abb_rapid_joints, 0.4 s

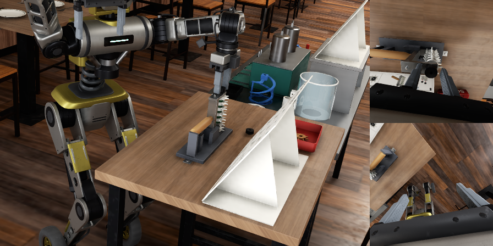R joints 152 25 -137 59 -39 110 -161, 445 -260 365, 0 0 -100, 0 -100 0, 110. L joints 109 28 -91 76 -75 102 -111, 506 145 167, 0 0 -100, -34 94 0, 42. Torso joints 318. Base. Camera 1616 -908 741, -70 58 -42, 60 79 10
T_ROB_R: MoveAbsJ [152.3,25.1,-136.7,58.8,-39.1,110.3,-160.6], vmax, fine, tool0;
T_ROB_R: g_MoveTo 110.0;
T_ROB_L: MoveAbsJ [109.2,28.1,-90.9,75.7,-75.5,101.9,-110.9], vmax, fine, tool0;
T_ROB_L: g_MoveTo 41.6;
Set_torso [318.2];
Set_base [0.0,0.0,0.0];

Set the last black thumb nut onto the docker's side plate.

T_ROB_R: MoveAbsJ [152.4,25.2,-136.7,58.9,-39.1,110.3,-160.5], vmax, fine, tool0;
T_ROB_L: MoveAbsJ [110.3,27.5,-90.5,74.4,-74.9,103.2,-110.1], vmax, fine, tool0;
Set_base [0.3,-0.2,0.0];
